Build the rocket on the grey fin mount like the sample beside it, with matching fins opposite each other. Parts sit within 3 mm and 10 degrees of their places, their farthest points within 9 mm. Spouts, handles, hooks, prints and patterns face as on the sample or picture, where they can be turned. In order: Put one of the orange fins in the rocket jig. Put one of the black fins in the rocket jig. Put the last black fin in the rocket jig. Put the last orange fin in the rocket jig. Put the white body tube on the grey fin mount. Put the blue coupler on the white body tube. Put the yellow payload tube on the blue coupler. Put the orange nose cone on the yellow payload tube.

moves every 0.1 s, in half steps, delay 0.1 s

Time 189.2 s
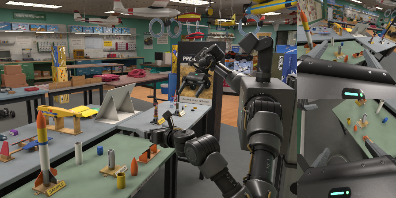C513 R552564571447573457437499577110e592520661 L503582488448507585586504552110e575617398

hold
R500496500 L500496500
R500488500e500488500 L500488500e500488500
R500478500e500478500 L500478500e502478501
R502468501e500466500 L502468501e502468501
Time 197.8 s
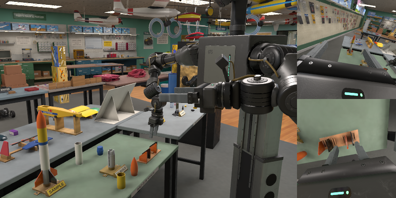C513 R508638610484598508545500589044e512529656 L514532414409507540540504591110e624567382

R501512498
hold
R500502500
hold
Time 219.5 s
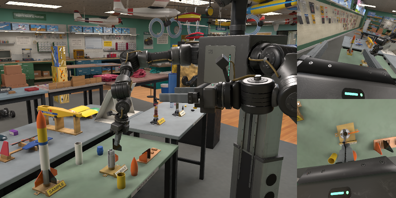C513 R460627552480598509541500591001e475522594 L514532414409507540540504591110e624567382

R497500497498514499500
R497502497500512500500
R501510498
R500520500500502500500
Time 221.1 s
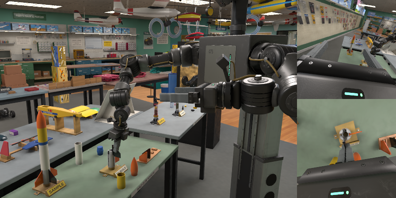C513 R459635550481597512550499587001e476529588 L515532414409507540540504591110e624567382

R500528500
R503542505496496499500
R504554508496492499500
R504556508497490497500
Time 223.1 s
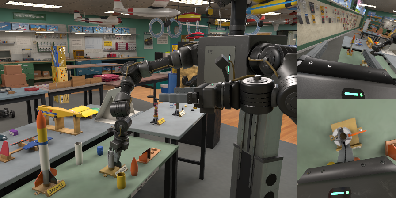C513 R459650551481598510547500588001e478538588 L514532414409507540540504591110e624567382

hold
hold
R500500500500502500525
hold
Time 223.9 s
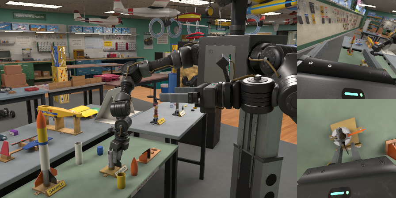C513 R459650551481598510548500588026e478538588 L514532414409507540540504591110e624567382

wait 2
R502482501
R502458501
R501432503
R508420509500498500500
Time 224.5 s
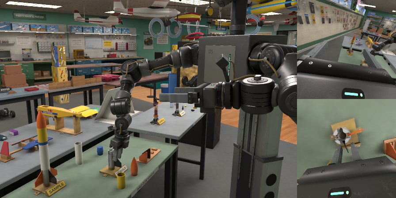C513 R459645551481598510548500588026e477535589 L514532414409507540540504591110e624567382

R530432531501494498500
R553456556499492497500e505462567
R569482572499490497500e513480574
R573500577499488497500e519494580
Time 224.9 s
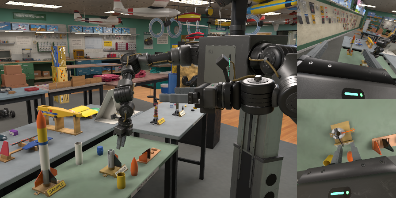C513 R465632558481598509544500590026e477525599 L514532414409507540540504591110e624567382

R573508577499488496500e529514588
R574510576499490496500e538524593
R572510575499490497500e545522591
R572512573499488497500e546514583
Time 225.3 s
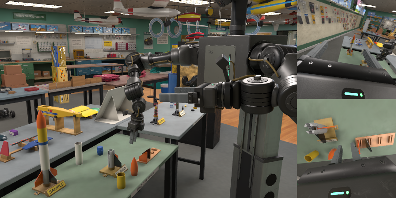C513 R481632574482598507537500593026e483527618 L514532414409507540540504591110e624567382

R566516567501490498500e547518579
R558524560501492498500e556530578
R537528540500494500500
R517530518500496500500
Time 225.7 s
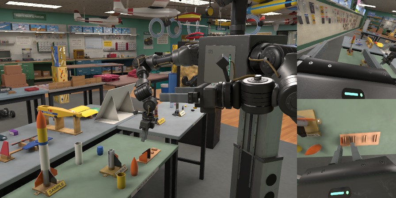C513 R495636589483598505530500596026e493532636 L514532414409507540540504591110e624567382

R505522504
R500512500
hold
R500502500
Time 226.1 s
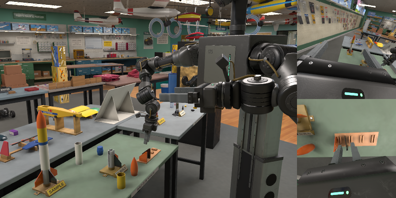C513 R497640591483598505528500596026e496535638 L514532414409507540540504591110e624567382

hold
hold
hold
R499518496
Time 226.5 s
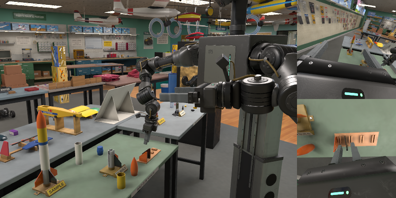C513 R498641591483598505528500596026e496535638 L514532414409507540540504591110e624567382

R498536493
R499546496
R499548497
R500542500500502500500
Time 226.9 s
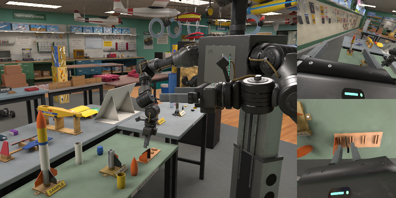C513 R497647590483598505528500596026e496539636 L514532414409507540540504591110e624567382

R500534500
R500520500
hold
hold
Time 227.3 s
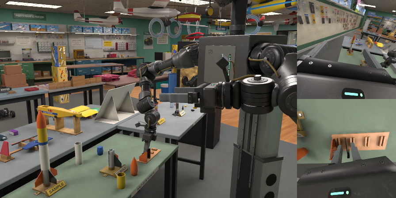C513 R497655590483598505529500596026e497544635 L514532414409507540540504591110e624567382

R502498501500500500474
hold
R500500500
hold
hold
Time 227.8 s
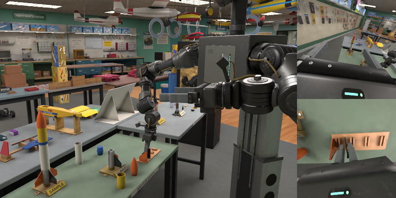C513 R497654590483598505529500596006e497544635 L514532414409507540540504591110e624567382

hold
hold
hold
R500482500
R500460500
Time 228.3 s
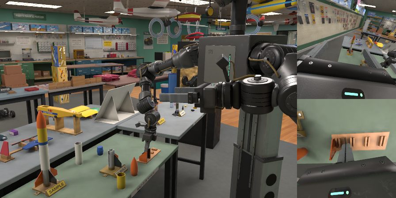C513 R497654590483598505529500596001e497544635 L514532414409507540540504591110e624567382

R494438498e490458511
R487424494e484450503
R466426482500504500500e476450490
R445436469500508500500
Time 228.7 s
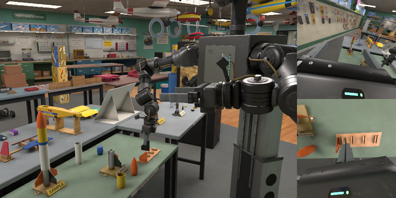C513 R495640589483598505529500596001e495536636 L514532414409507540540504591110e624567382

R429448459501508498500
R422458457501510498500
R414466454500510500500
R414470454500510500500
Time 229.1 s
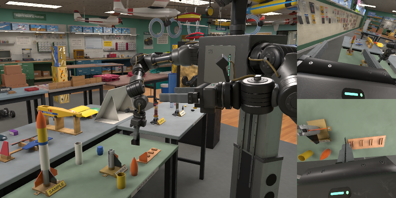C513 R480630581484599506536500593001e489528629 L514532414409507540540504591110e624567382

R412474453502510501500e466476444
R413474452502512501500e468480439
R415474452500512500500e472482438
R415476452499510502500
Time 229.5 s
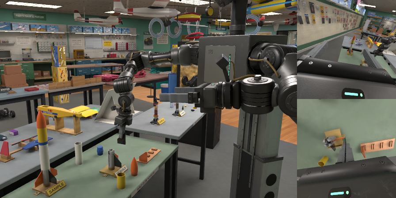C513 R461624570485599508543500590001e482524617 L514532414409507540540504591110e624567382

R420484456499510502500
R432494462500508500500
R453508476500506500500
R475520487
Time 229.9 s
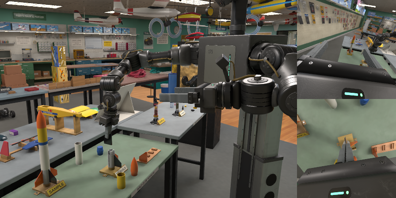C513 R445621561485599508549500587001e477522604 L514532414409507540540504591110e624567382

R491518497
R498510499
R502504501
R502502501
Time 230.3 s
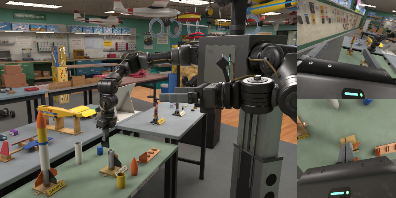C513 R443625560485599509550500587001e477524601 L514532414409507540540504591110e624567382

R500502500
hold
hold
hold
R500510500
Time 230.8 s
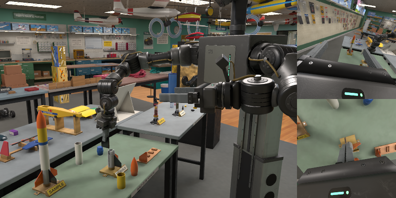C513 R443625560485599508550500587001e477525601 L514532414409507540540504591110e624567382

R499522502
R501530503
R502528501
R500522500499500502500
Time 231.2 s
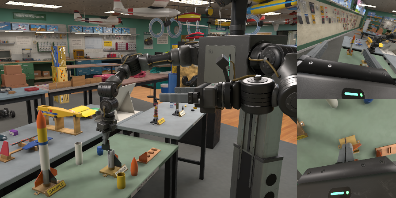C513 R443630561485599509550500587001e477527600 L514532414409507540540504591110e624567382

R500516500
R501518498
R501526496
R499524491
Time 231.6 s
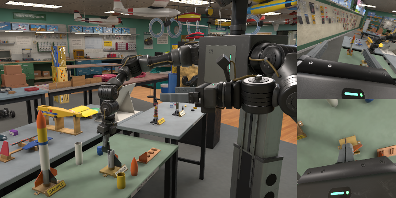C513 R443633560484598508550501587001e477530599 L515531414409507540540504591110e624567382

R494516487
hold
R497508490
hold
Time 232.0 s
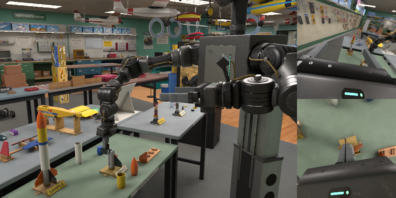C513 R443634560485598509550499587001e477531597 L515532414409507540540504591110e624567382

hold
R501522498
R501536504
R502548507497498501500
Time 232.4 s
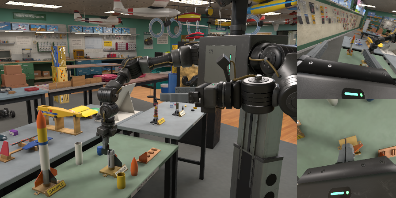C513 R443636560485598509550500587001e477532597 L515531414409507540540504591110e624567382

R503552505
R503550505500496500500
R503546505e503524484
R503538505
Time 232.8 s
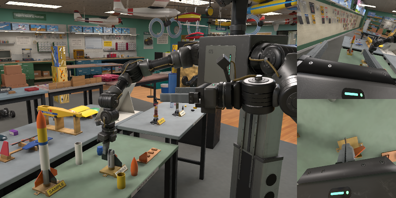C513 R443644560484598508547501588001e478537596 L515532414409507540540504592110e624567382

R501532503
R501532504
R503530505
R503526505
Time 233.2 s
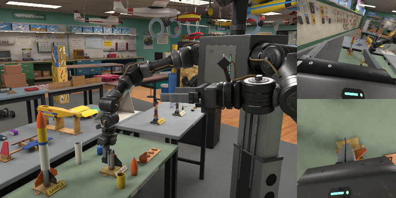C513 R443648560484598507547501588001e479540594 L515531414409507540540504591110e624567382

hold
hold
R501514503501498498500
R501502503502496501500
